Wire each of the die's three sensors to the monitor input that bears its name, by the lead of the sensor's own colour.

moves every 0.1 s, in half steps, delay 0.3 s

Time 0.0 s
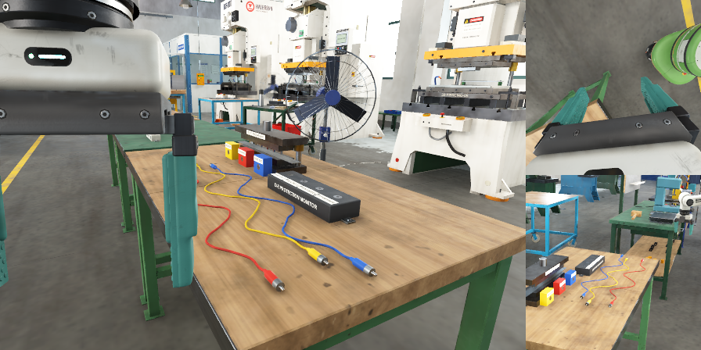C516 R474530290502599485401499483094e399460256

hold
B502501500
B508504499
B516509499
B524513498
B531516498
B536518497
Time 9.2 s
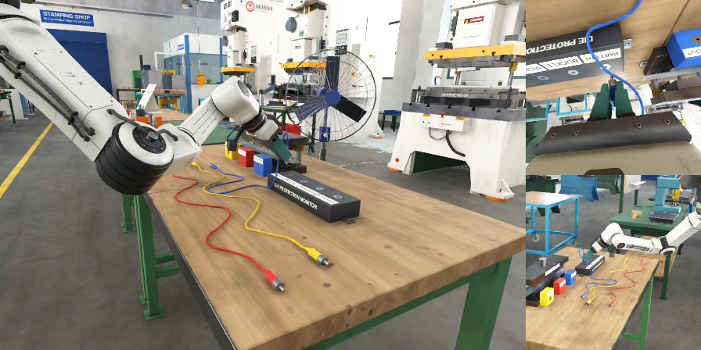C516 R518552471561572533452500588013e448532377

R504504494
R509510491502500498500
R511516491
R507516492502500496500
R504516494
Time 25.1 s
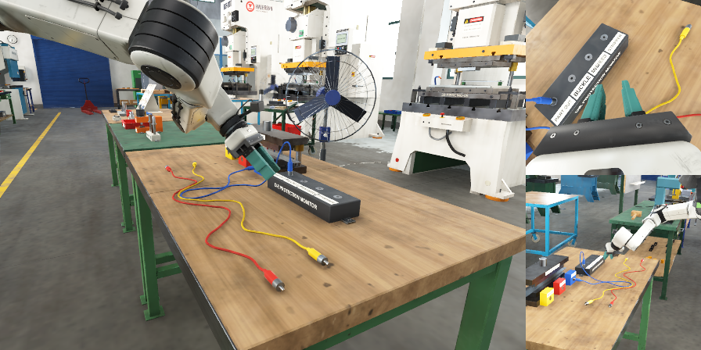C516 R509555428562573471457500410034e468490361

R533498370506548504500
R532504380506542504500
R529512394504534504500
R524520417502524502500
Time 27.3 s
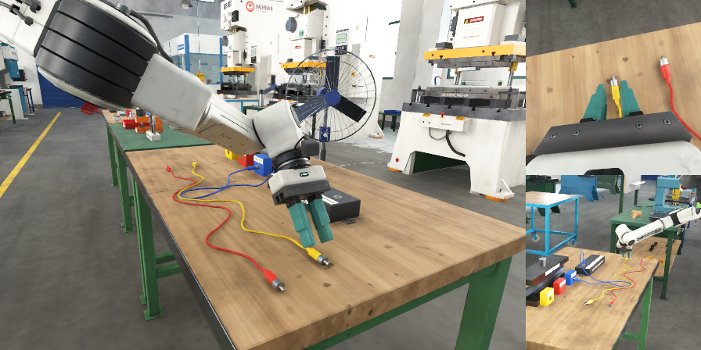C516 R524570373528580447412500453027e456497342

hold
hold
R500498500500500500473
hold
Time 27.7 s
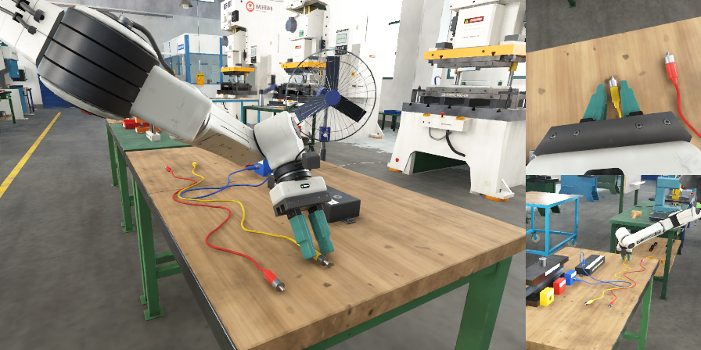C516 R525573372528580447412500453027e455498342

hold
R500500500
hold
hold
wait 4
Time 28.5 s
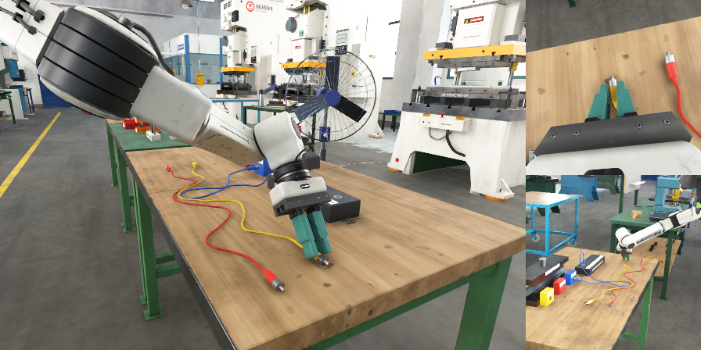C516 R525573372528580447412500453014e455498342

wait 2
R500486500
R500470504502500496500
R505452512509502483500
R510444525516504467500
R517448545527506458500
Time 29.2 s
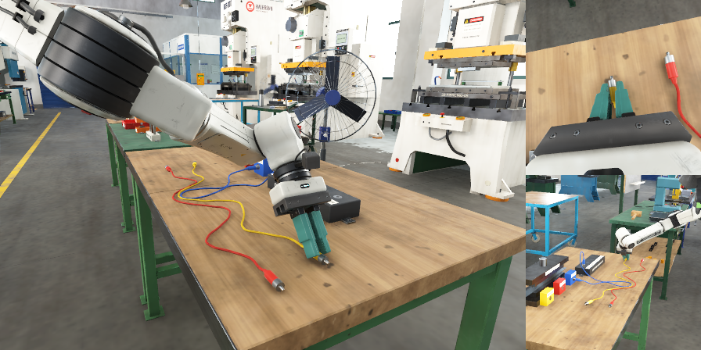C516 R525571373529580447412500453013e455497341

R520460563535506454500
R519472569543504457500e473534486
R519478569549502461500e469540488
R518480567552502467500e463546487
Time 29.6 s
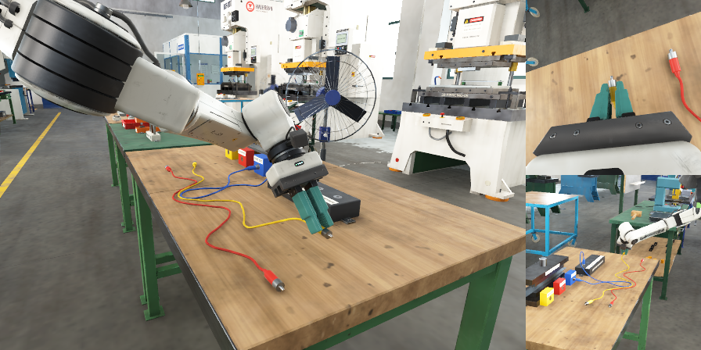C516 R527561380546578458414528458013e451499336

R516480567556502476500
R514478565559500482500
R512478563561498488500
R510478563562498496500
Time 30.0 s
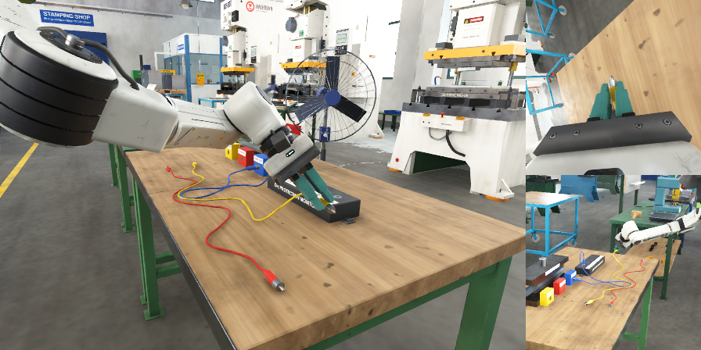C516 R531556394566574483425562477013e444508334

R508480563562498504500
R508480561561498512500
R506480561559496518500
R504478562557494524500e510494505
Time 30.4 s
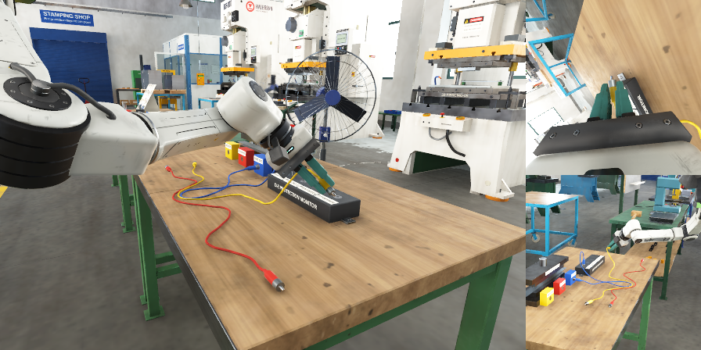C516 R534551408570570516429570507013e437518335

R504480562554494530500
R504482562550494535500
R502488566545494541500
R502498562537492543500
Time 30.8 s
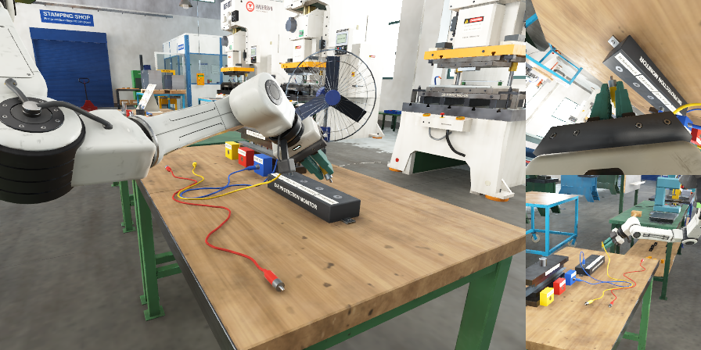C516 R535547421559566547419550531013e438518337

R502510554529492540500
R499524540520494529500
R498534526513498519500
R499532512
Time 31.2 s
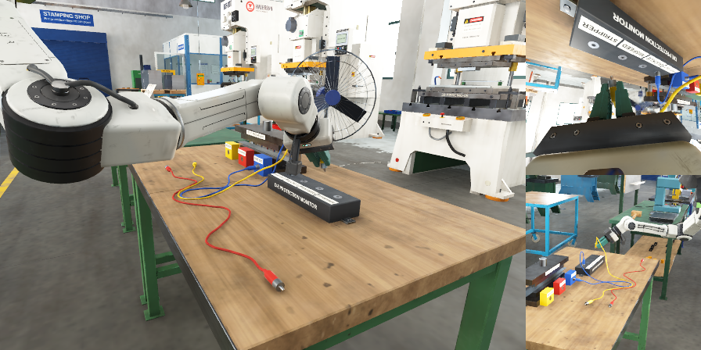C516 R536546434538562569408514537013e447513342

R500524504e502504506
R500514500
R500506500
hold
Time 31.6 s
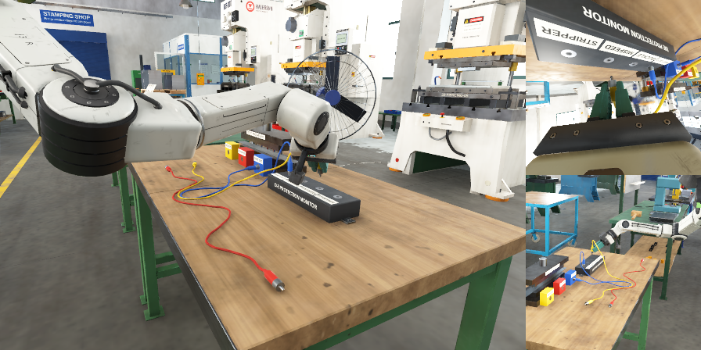C516 R536552439529560575407500537013e448515346

hold
R500500498
hold
hold
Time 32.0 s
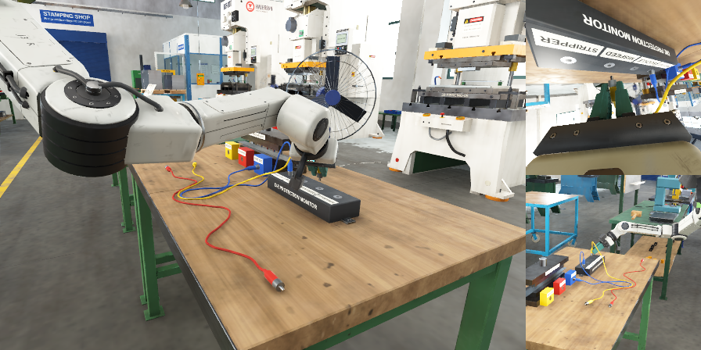C516 R536553439529560574407500537013e448515346

hold
R500508500
R500516498502498502500
R500518500
R500516500500500500500
R498518500
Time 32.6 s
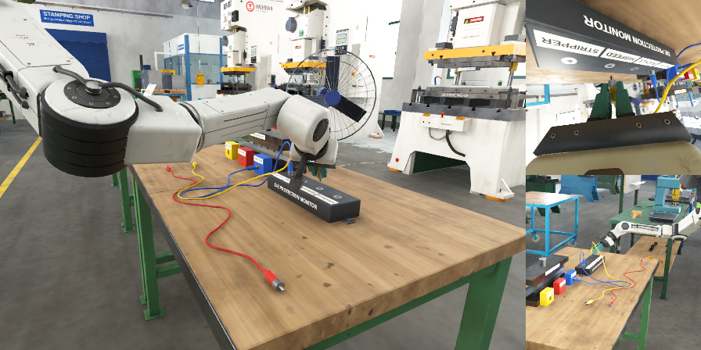C516 R536555439529560575407500536013e448516347

R498518500
R500516500
R500518500
R500522500
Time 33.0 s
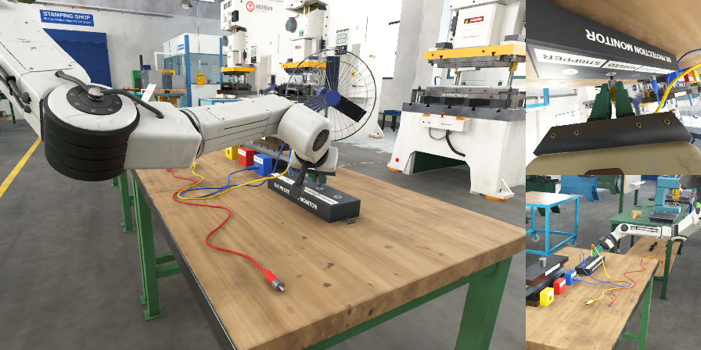C516 R536559439529560575407499536014e447518348

R500526500
R500526500
R500524500
R500526500
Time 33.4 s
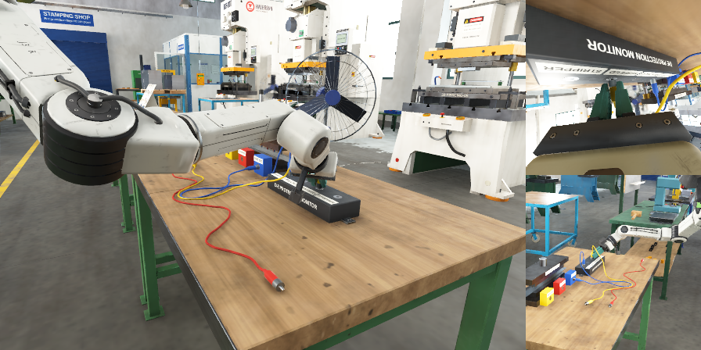C516 R536561439529559576407499536013e447519348

hold
hold
R500520500
R500512500
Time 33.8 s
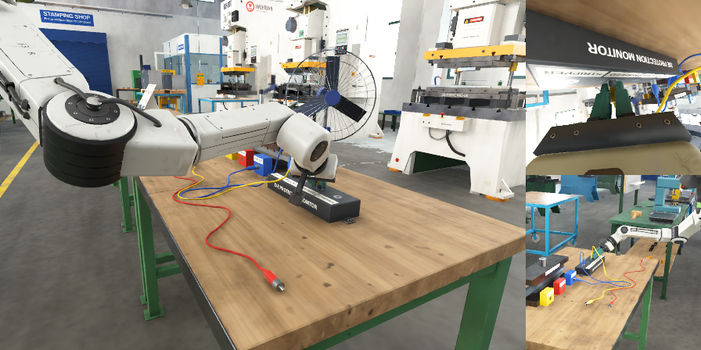C516 R536561439529558576407499536013e447519348

R500506500
R500498500
hold
hold
hold
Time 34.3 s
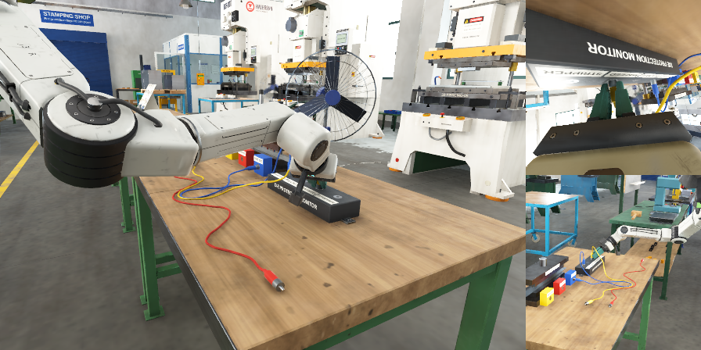C516 R536561439529559576407499536013e447519348

hold
R500496498
hold
hold
R500496498500500500513
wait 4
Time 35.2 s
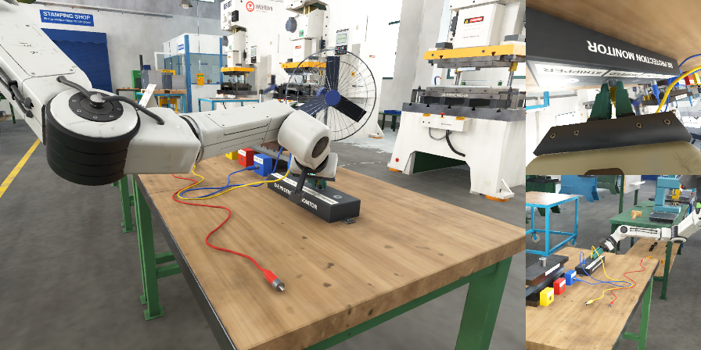C516 R536561439528560575407499536013e447518348

hold
R494498494
R491492481e491496481
R486488463496502494500e478496466
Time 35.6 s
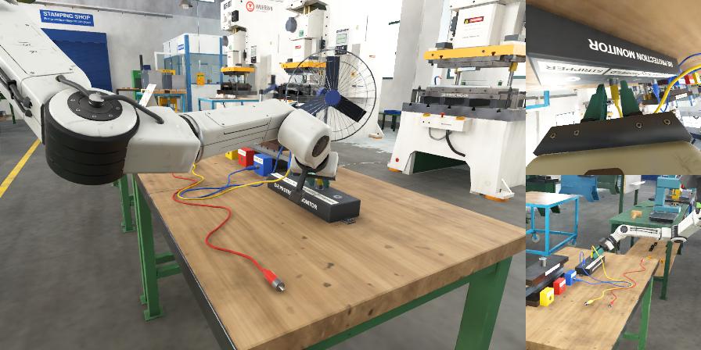C516 R536560439528560575407499536026e447518348

R482484447491504481500e459502451
R478484434480504471500e445512448
R479488430469506460500
R480492433459506455500
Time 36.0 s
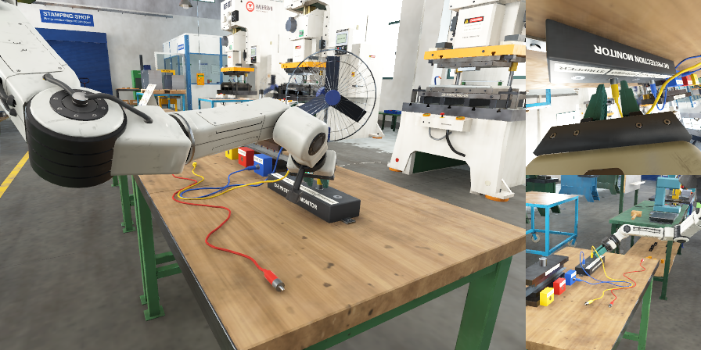C516 R534558432533560572407506538026e442518341

R480494435455506457500
R480494435450506463503
R478496436446506468500
R478498436442506474504
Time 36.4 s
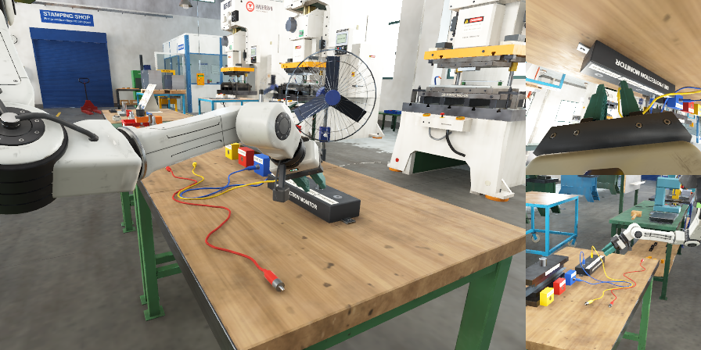C516 R529556417555565553416543534026e429524334

R478498436437504482500
R476498434437504490500
R474496434436502498500
R472496434435502506500
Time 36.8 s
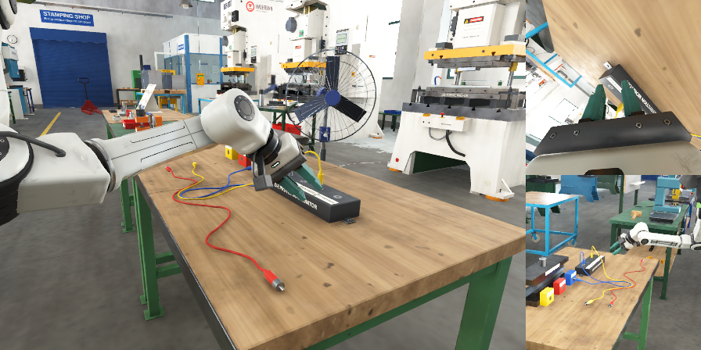C516 R524555404569568523428568513030e423525331

R472496432435500512500
R468496432439500520504
R467496430442498528500e549428489
R463496429445498536500
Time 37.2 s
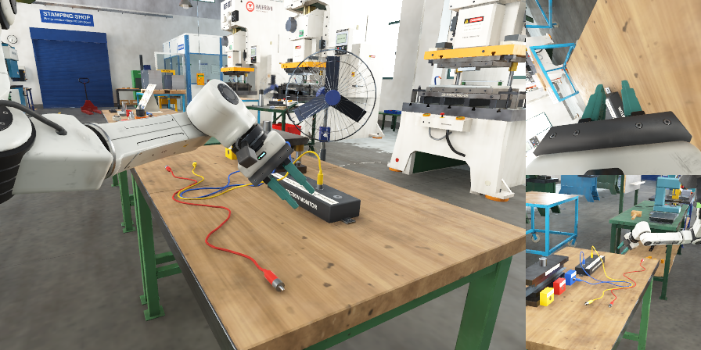C516 R518554390568573490427566482030e429515327

R459498425449496543500
R459500425457496545500
R461504425465496548500
R468514434475496540500
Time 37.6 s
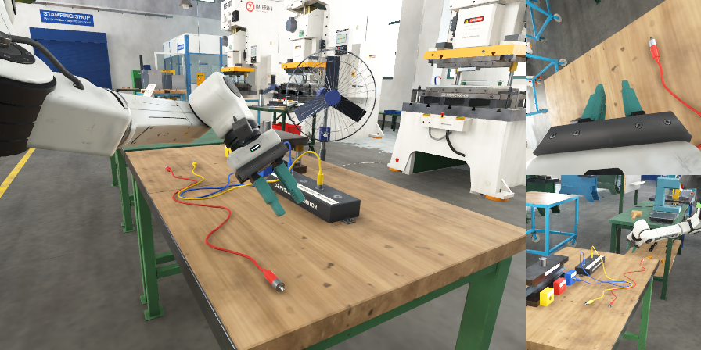C516 R510554375551577461416536460034e437502324

R480524447486498529500
R489528461493500516500
R497524478497500508500
R501518490
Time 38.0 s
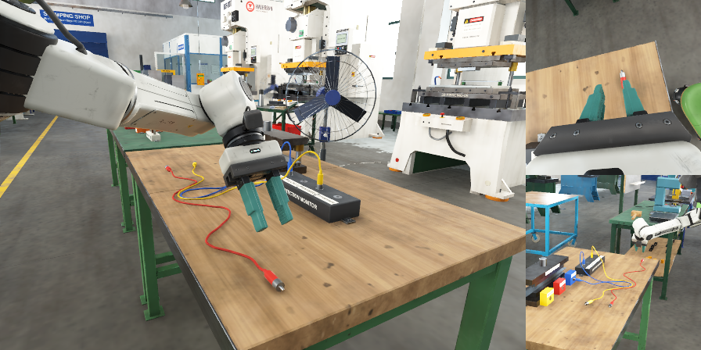C516 R504556361531580448412503453034e438495322

R502510496500500500500
hold
R500500500
hold
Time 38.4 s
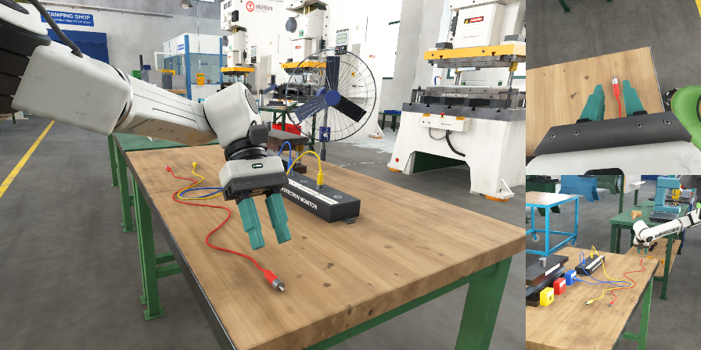C516 R504561358528580447412500453034e438495322

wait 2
R502510496
R503522492500500500496
R503536490
R505544488500502500493
R505542490
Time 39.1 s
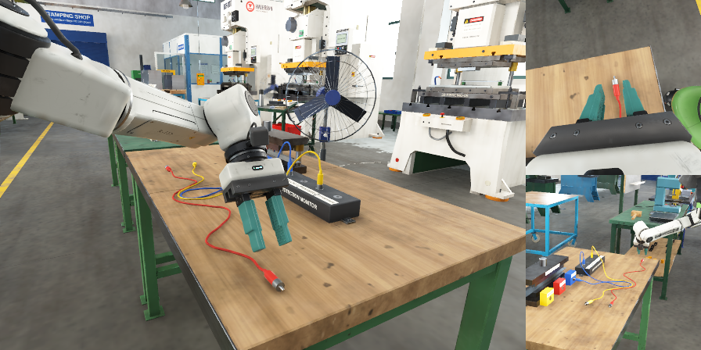C516 R504562357528580447412500453034e437496322

R502534494
R500520496
R500510500
R500504500
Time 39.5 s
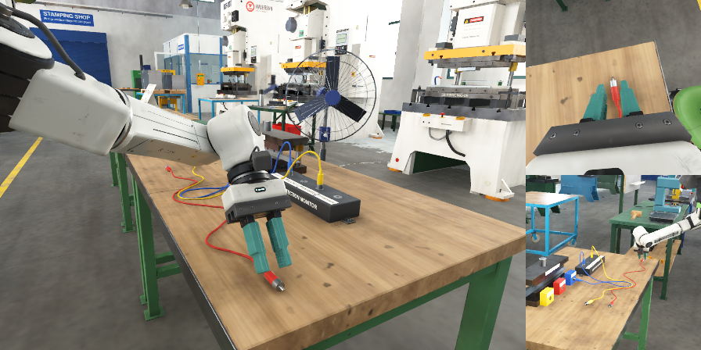C516 R505571355527580446411500454027e437500323

hold
hold
R500498500500500500473
hold
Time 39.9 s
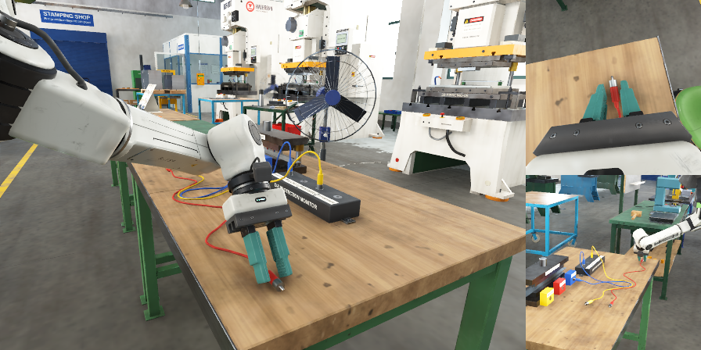C516 R505573355527580446411500454027e437501324

hold
hold
hold
hold
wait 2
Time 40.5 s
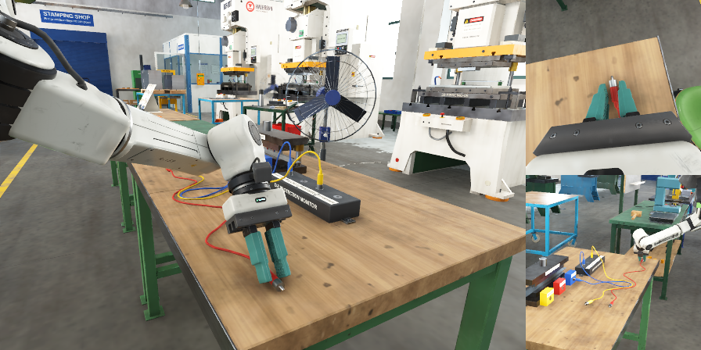C516 R505573355527580446411500454014e437501324

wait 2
R500486500500500498500
R504470504502502494500
R513448517509510481500
R524438536516518465500
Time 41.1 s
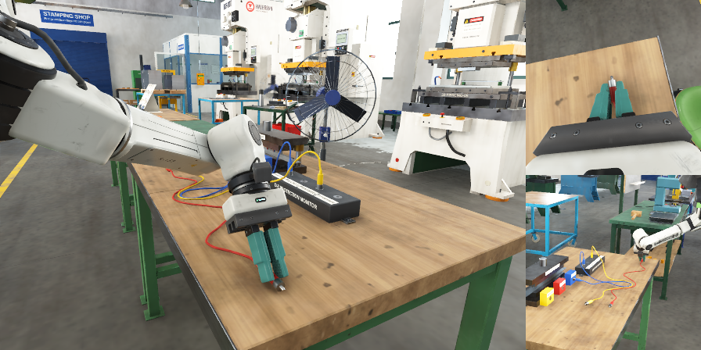C516 R505572355528580446411500454013e437500323

R536446557525524454500
R545462573534526448500
R549472579542526447500
R547476575545526451500e492556530
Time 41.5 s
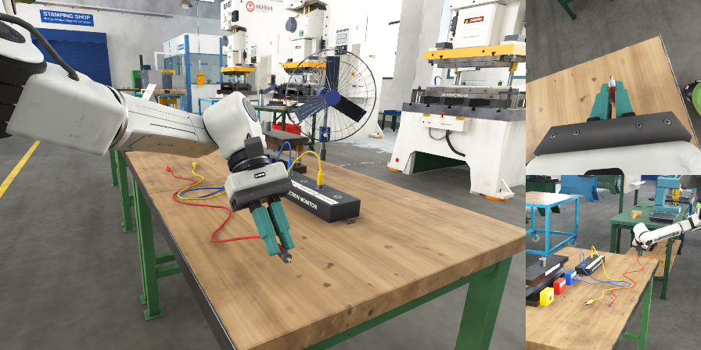C516 R510561362540578452409525466013e435502323

R545476573551524455500e488554529
R543476571555522460500e484556531
R539476571558520466500e480560533
R538476569562520470500e480558537
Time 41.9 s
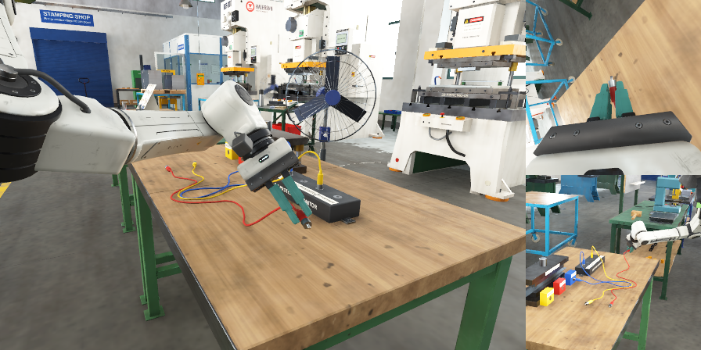C516 R520555378559574467421562498013e434514330

R538476569564518476500
R538476569567516482500
R535476571569516489500
R535476573569516495500
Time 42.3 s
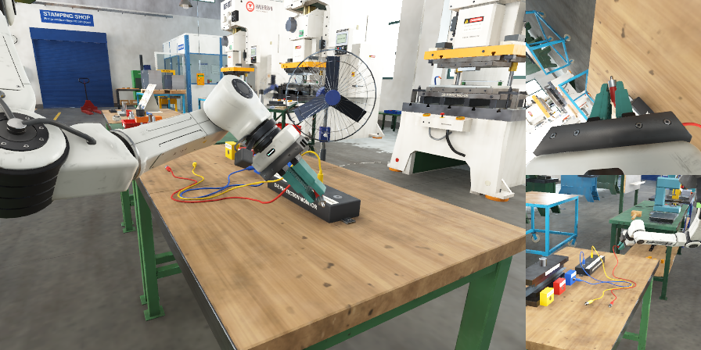C516 R528550393571569490439569539013e430526337

R537480575568514501500e507528545
R537486575568512507500e513520543
R535494575563510510500e515514541
R531508570557508512500
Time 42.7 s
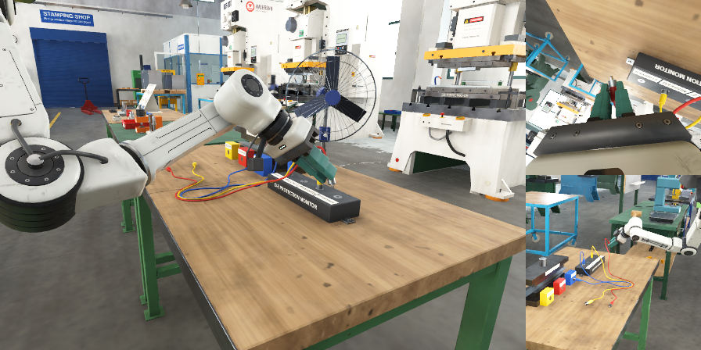C516 R536546408575565515448542574013e430534348

R523524552541504511500
R514534533524502508500
R507532516510500505500
R504526506
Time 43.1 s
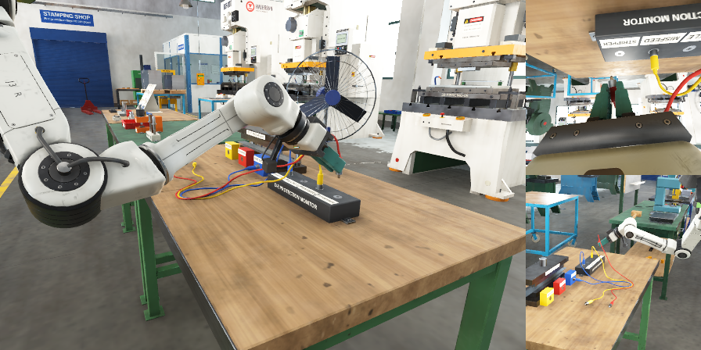C516 R543547422571560536452505587013e433537356

R500514502500500500500
R500506502
R500502500
hold
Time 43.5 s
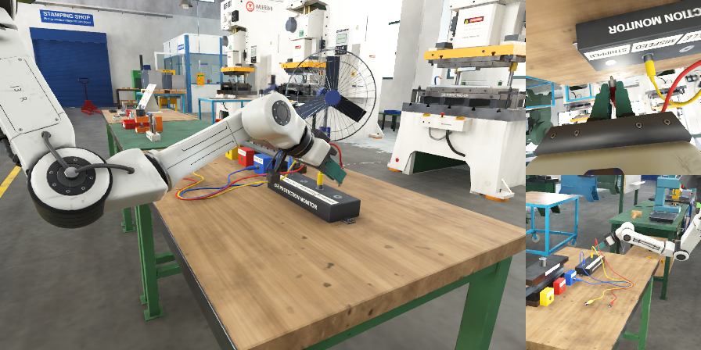C516 R544553424570560539452500588013e432539359

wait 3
R498508500
R498516502502500500500
R500520502
R500518500
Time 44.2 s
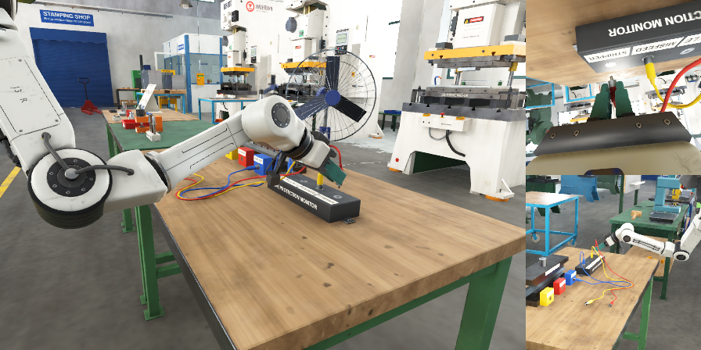C516 R544553424570560538452500588013e432539359

R500516500
R500516500
R500518500
R500520498
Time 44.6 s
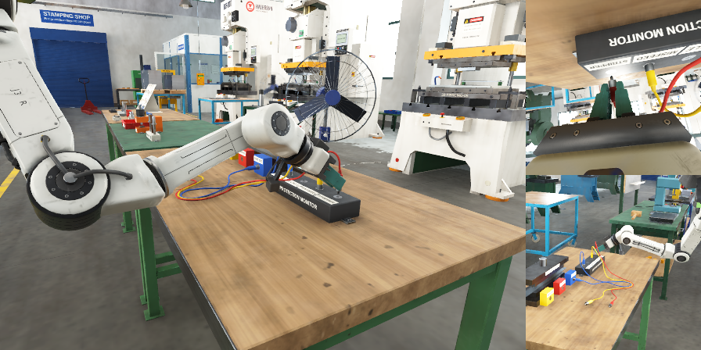C516 R544557424570560539452499588013e430541360

R500524500e496502500
R500528500
R500530500
R500532500
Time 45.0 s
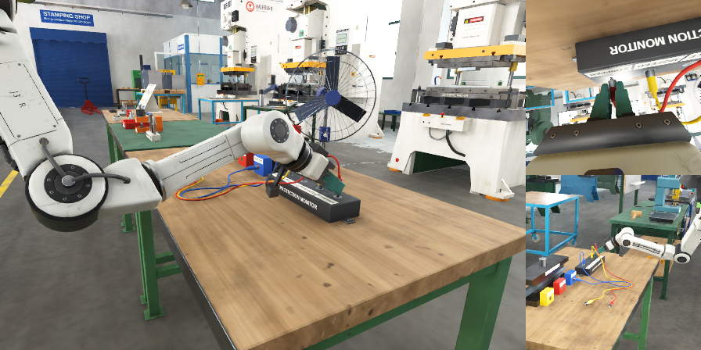C516 R544560424571558540452499587013e429542361

hold
hold
R500518500
R500512500
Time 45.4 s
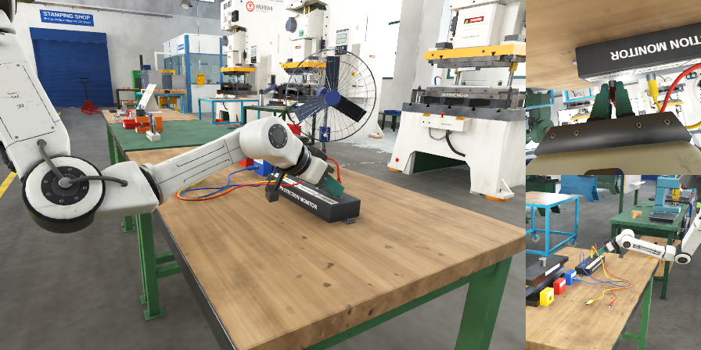C516 R544561424571557540452499587013e428542361

R500504500
R500498500
R500496500
hold
hold
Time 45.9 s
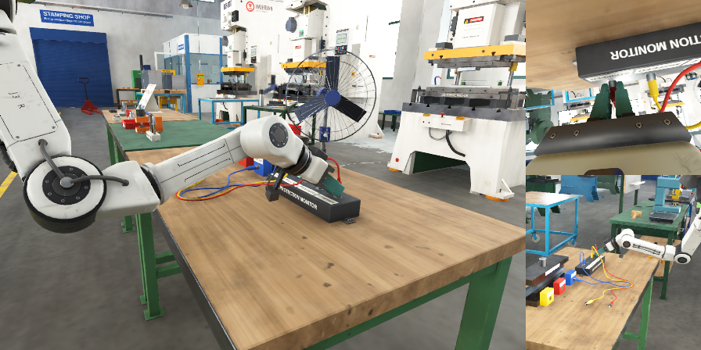C516 R544561424571559539452499588013e429542361

R500496498500500498513
hold
hold
hold
hold
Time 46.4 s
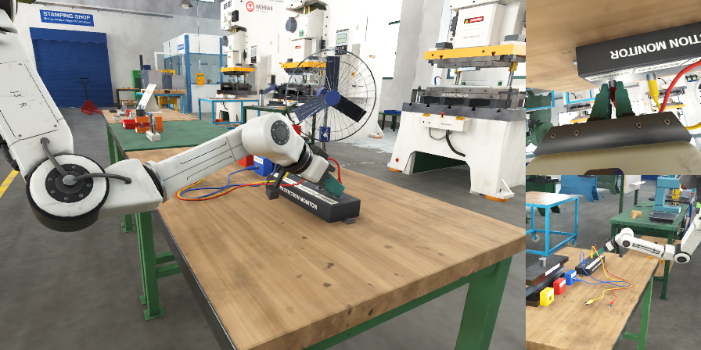C516 R544561424570560539452499588013e430542361

hold
R492498499
R480494495
R458488495496492498500
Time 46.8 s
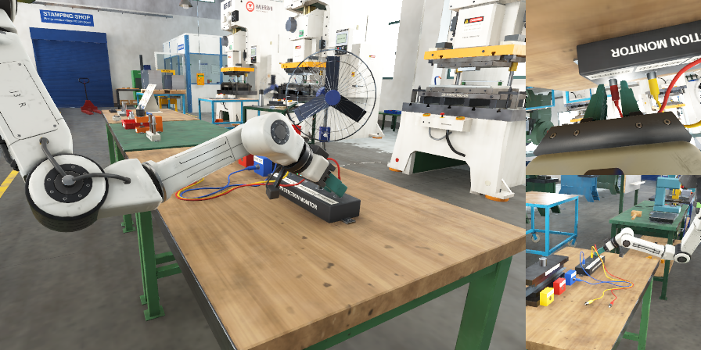C516 R544560424570559539452500588026e429542361

R434482504486480493500e460512473
R416480524475466486500e460508467
R410486550465450478500e472496462
R415492569460440473500e493484457
